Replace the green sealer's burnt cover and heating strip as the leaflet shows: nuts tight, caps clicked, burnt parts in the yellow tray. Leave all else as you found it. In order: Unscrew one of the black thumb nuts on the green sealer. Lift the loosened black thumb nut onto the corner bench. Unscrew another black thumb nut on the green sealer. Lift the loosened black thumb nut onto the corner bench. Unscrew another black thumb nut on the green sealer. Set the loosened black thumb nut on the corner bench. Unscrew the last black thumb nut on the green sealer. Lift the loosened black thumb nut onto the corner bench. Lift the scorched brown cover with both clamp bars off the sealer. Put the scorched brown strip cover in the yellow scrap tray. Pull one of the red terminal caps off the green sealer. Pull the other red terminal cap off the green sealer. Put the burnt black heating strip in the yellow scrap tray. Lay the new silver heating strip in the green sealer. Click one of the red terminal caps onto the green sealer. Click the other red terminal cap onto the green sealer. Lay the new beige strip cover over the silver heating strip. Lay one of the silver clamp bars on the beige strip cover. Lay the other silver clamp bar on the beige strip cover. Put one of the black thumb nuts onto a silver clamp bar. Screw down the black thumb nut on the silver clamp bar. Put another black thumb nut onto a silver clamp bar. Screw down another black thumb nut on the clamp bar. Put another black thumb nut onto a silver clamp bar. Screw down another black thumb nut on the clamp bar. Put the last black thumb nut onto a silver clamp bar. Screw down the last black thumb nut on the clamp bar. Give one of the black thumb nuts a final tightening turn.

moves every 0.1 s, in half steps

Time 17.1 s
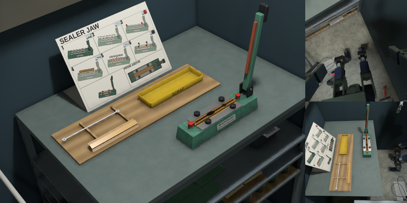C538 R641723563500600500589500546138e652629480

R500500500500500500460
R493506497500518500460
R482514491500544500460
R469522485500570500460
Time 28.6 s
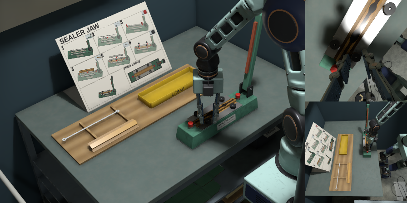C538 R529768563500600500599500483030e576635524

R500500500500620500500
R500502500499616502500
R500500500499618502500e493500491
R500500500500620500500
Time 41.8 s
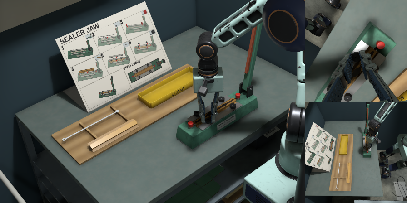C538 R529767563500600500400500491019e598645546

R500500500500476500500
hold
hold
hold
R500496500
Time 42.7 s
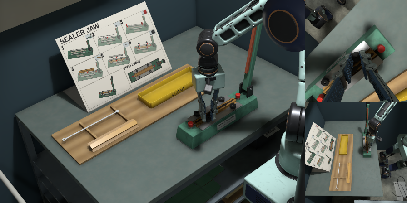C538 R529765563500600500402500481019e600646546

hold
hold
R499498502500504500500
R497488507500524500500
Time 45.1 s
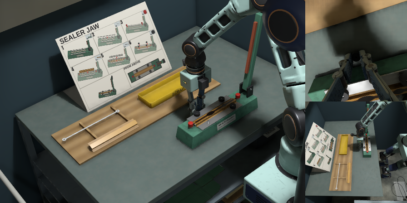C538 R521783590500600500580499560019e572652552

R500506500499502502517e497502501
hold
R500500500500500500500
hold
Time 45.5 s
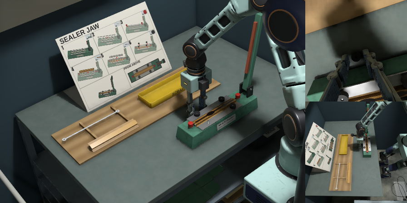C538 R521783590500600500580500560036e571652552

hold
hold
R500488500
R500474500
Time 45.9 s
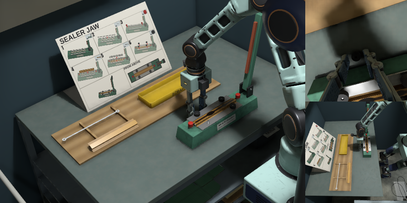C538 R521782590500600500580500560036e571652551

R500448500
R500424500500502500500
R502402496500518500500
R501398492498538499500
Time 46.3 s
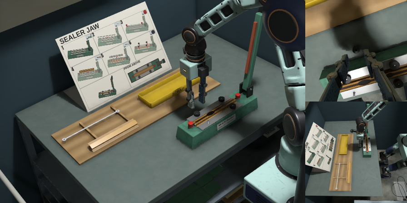C538 R521767590500600501583500555036e575644543

R500434485498568499500
R497474481498596499500e492484467
R498496478500608500500e486490475
R500500478500612500500
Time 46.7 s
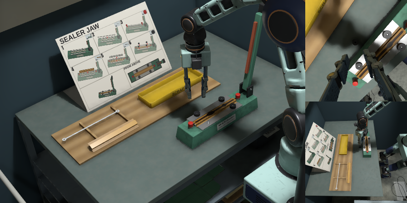C538 R521758586500600500600500493036e574640534

R500500478499608502500
R498500478499610502500
R498500478500608500500
R498500478500610500500
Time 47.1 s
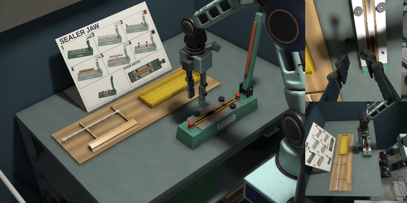C538 R520758581500600500564500423036e570638529

R500498478500610500500
R500500478499608502500
R499502480499602502500
R499504482500592500500
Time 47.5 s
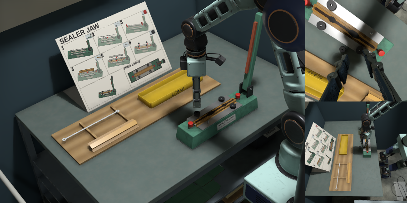C538 R520758576499600500488500401036e568636523

R499512487500566500500
R499518491500542500500e496502505
R502514496500520500500
hold
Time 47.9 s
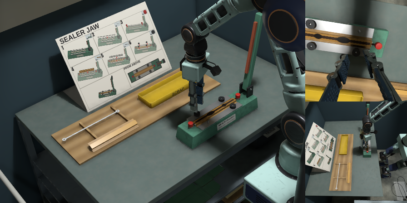C538 R520760574500600500454500411036e567636523

hold
hold
R497518501
R497536501
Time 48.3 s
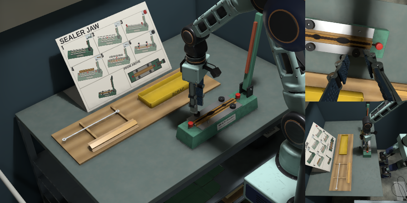C538 R520763574500600500454500411036e566636523

R500538500
R502528501
R501514498
hold
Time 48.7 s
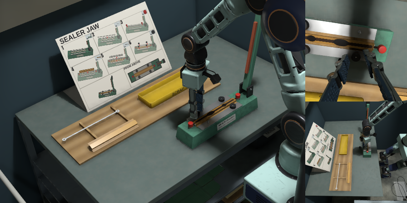C538 R520768574500600500454500411036e564638526

R500500500
R502500501500500500475
hold
R500500500
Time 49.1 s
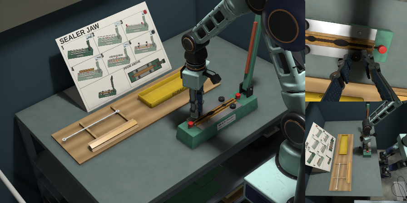C538 R520768574500600500454500411022e564638526

hold
hold
hold
hold
hold
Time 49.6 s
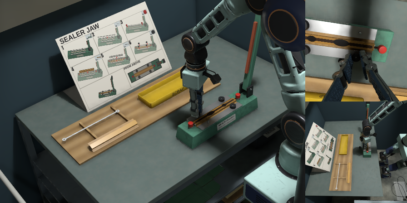C538 R520768574500600500454500411019e564638526

R500500500500450500500
R500500500500400500500
R500500500501382498500
R498500499501380498500
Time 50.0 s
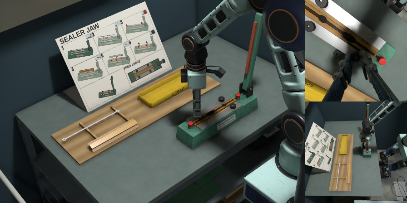C538 R520768574500600500499500400019e566639528

R500500500500380500500e524504521
R500500500498382499500
R500500500498382499500
R500500500500382500500
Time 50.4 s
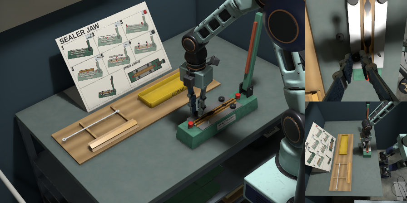C538 R520768574500600500585500447019e571639532

R500500500501382498500
R500500500501380498500e524508525
R500500500499382497500
R500500500499382497500
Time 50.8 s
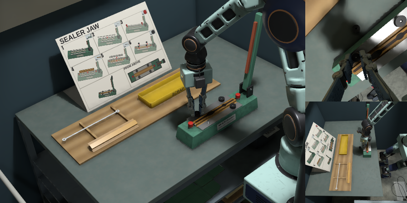C538 R520768574500600500594500533019e576641537

R500500500500384500500
R500500500500380500500e528512527
R500500500501380498500
R500500500500382500500
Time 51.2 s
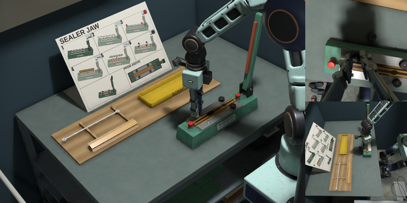C538 R520768574500600500533500594019e581643542

R500500500500384500500e532520533
R500500500500380500500
R500500500500382500500
R500500500500380500500e533528535
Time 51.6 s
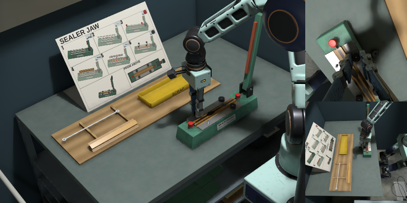C538 R520768574500600500447500585019e588648549

R500500500500382500500
R500500500500384500500
R500500500501384498500e532536539
R500500500501388498500
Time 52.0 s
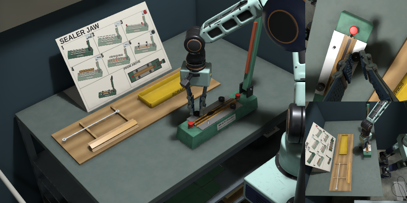C538 R520768574500600500401500512019e595655557

R500500500500432500500
hold
R500500500498496499500
hold
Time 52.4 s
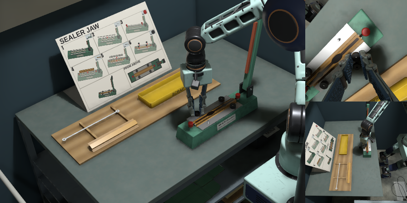C538 R520768574500600500402500481019e597658560

hold
R500500500500550500510
R500500500500600500500
R500500500500620500500
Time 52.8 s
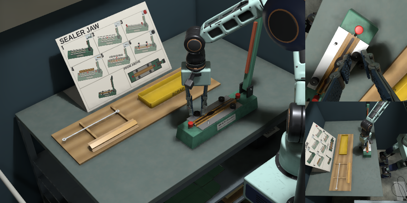C538 R520768574500600500401500517030e594654557

R500500500500620500500e471468465
R500498500500620500500
R500498500500618500500
R500498500500620500500
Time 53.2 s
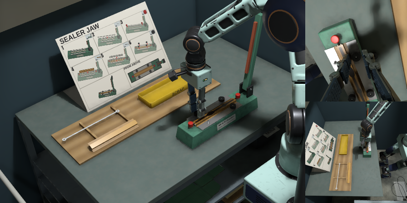C538 R520768574500600500453500588030e587647549

R500500500500618500500e473478472
R500500500500618500500
R500500500500618500500
R500500500502618501500
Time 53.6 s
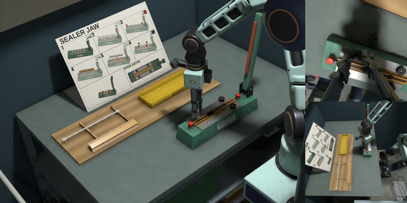C538 R520768574500600500539500592030e581643542

R500500500500618500500
R500498500500620500500e479490478
R500498500500618500500
R500500500500620500500
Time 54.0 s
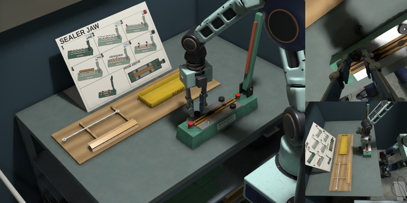C538 R520768574500600500596500527030e575640537

R500500500500620500500
R500500500502618501500
R500500500502620501500
R501500498499618502500e484498485
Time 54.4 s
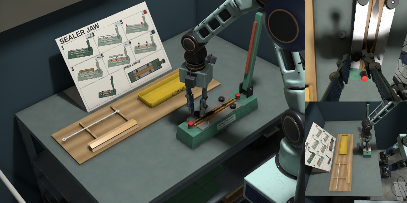C538 R520768574500600500581500442030e570639532

R500500500499620502500
R500500500500618500500
R498500499500600500482
R500500500500518500500
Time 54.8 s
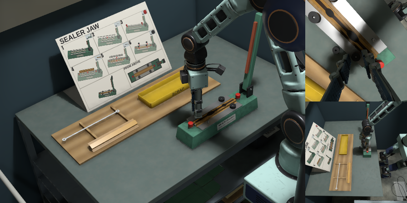C538 R520768574500600500510500400027e566639528

R502500501500430500500
R500500500501388498500e522502520
R500500500501382498500
R500500500500380500500
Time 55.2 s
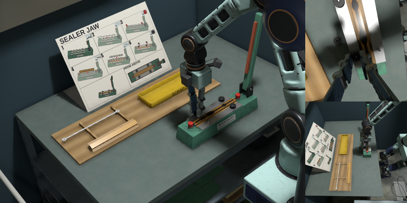C538 R520768574500600500570500429019e569639531

R500500500500382500500
R500500500500382500500
R500500500500380500500
R500500500500380500500e526510526
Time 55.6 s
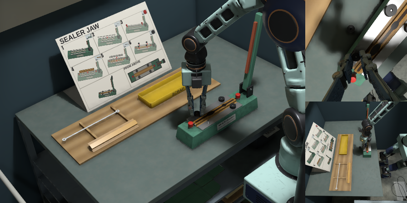C538 R520768574500600500600500510019e574640535

R500500500501380498500
R500500500501382498500
R500500500501384498500
R500500500501382498500e528516531
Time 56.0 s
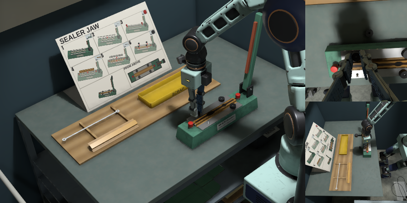C538 R520768574500600500554500584019e579642540

R500500500501380498500
R500500500500382500500
R500500500500384500500
R500500500501382498500e531526536
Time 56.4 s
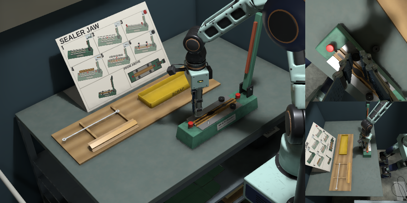C538 R520768574500600500468500595019e586646547

R500500500501380498500
R500500500500380500500
R500500500498384499500
R501500498498382499500e532540539
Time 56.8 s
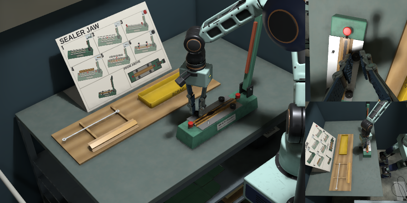C538 R520767574500600500406500534019e593652554

R501500498498390499500
R501500498500430500500
R501500498500476500500
hold
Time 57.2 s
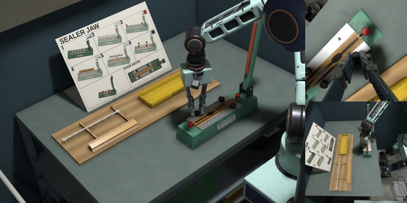C538 R520767574500600500402500481019e597657559

hold
R501500498498550499510
R501500498498600499500e476470475
R500500500500620500500
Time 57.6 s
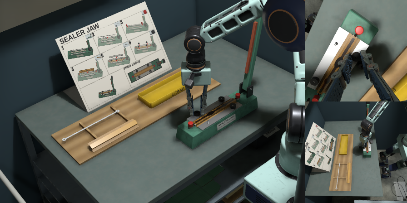C538 R520768574500600500401500517028e594654556

R499500502502622501500
R500500500500618500500
R500498500500616500500e472476467
R500498500500620500500
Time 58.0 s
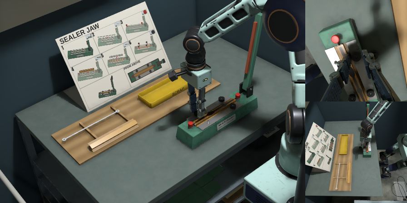C538 R520768574500600500453500588030e587647549

R500500500500618500500
R500500500500616500500
R500498500502620501500
R500498500502616501500e477486476
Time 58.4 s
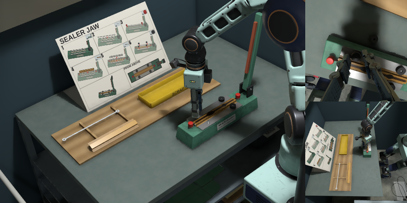C538 R520768574500600500529500596030e580643541

R500500500499616502500
R500500500499618502500
R500500500500618500500
R500500500500620500500
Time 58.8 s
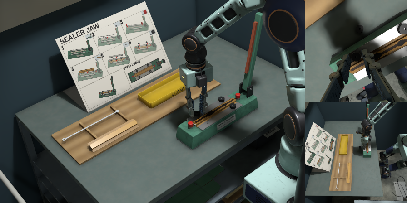C538 R520767574500600500596500527030e575640536

R500500500500618500500
R500498500500620500500
R500500500500618500500e484496485
R500500500500618500500
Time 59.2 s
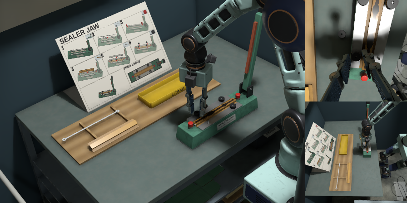C538 R520767574500600500582500442030e570639532

R500500500500620500500
R498498499502618501500
R500500500502620501500
R500500500500616500500
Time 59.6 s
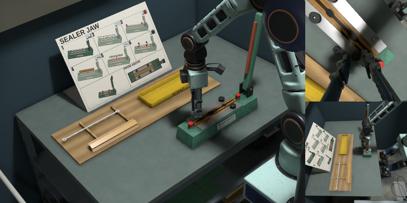C538 R520767574500600500506500400030e566638528

R500500500500602500482
R500500500500518500500e502500501
R500500500500430500500
R502500501500388500500
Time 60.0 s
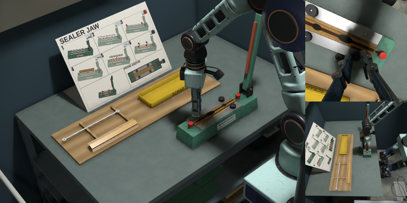C538 R520767574500600500478500402022e565638527

R500500500500382500500
R500500500500382500500
R500500500500380500500e524502521
R500500500500382500500
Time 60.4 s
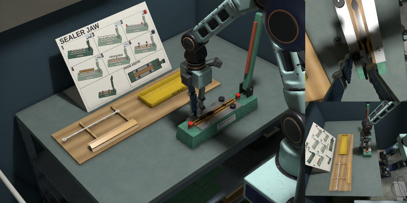C538 R520767574500600500570500429021e570639531

R500500500500380500500
R500500500500382500500
R500500500501380498500
R500500500501380498500e526508526
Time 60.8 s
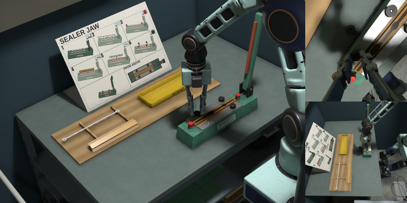C538 R520767574500600500599500511021e574640535

R500500500500382500500
R500500500498382499500
R500500500501380498500
R500500500501380498500
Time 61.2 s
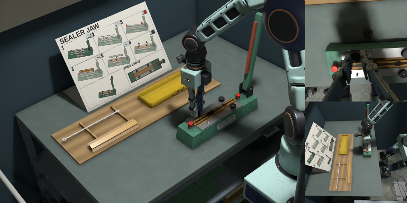C538 R520767574500600500554500584021e580642540

R500500500501382498500e530518532
R500500500500382500500
R500500500500382500500
R500500500500382500500
